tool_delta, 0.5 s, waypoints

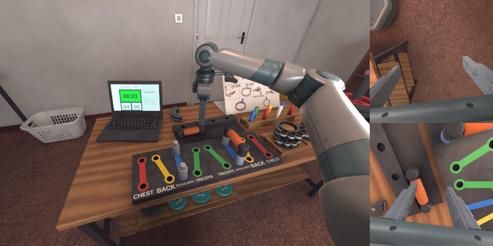R 77 358 530, 0 100 -1, -16 -1 -99, 60. L -641 278 95, 0 100 0, -96 0 -27, 128. Base. Head -15 36. Camera 501, 0 59 81, 100 0 0

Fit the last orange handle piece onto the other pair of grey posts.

R454473534501500455500 L500500500500500500500 B500500500
